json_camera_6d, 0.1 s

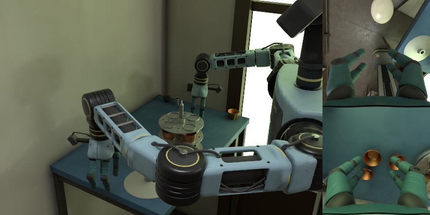R 156 16 1631, -6 89 45, -15 44 -89, 60, tips 19 -38 131, 19 38 131, -19 39 131, -19 -39 131. L -150 189 1014, 0 90 45, 19 -44 88, 49, tips 19 33 131, 19 -32 131, -19 -32 131, -19 32 131. Base. Camera 825, 0 -89 -45
{"right": {"position": [0.156, 0.016, 1.631], "rotation": [0.987, 0.120, -0.107, -0.150, 0.438, -0.887], "gripper": 0.060, "thumb": [0.019, -0.038, 0.131], "index": [0.019, 0.038, 0.131], "middle": [-0.019, 0.039, 0.131], "ring": [-0.019, -0.039, 0.131]}, "left": {"position": [-0.150, 0.189, 1.014], "rotation": [-0.982, -0.084, 0.171, 0.191, -0.437, 0.879], "gripper": 0.049, "thumb": [0.019, 0.033, 0.131], "index": [0.019, -0.032, 0.131], "middle": [-0.019, -0.032, 0.131], "ring": [-0.019, 0.032, 0.131]}, "base": [0.000, 0.000, 0.000]}

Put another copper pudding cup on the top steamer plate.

{"right": {"position": [0.160, 0.031, 1.651], "rotation": [0.958, 0.237, -0.161, -0.252, 0.432, -0.866], "gripper": 0.061, "thumb": [0.019, -0.039, 0.131], "index": [0.019, 0.038, 0.131], "middle": [-0.019, 0.039, 0.131], "ring": [-0.019, -0.039, 0.131]}, "left": {"position": [-0.150, 0.189, 1.014], "rotation": [-0.982, -0.084, 0.172, 0.191, -0.438, 0.878], "gripper": 0.049, "thumb": [0.019, 0.032, 0.131], "index": [0.019, -0.033, 0.131], "middle": [-0.019, -0.033, 0.131], "ring": [-0.019, 0.033, 0.131]}, "base": [0.000, 0.000, 0.000]}
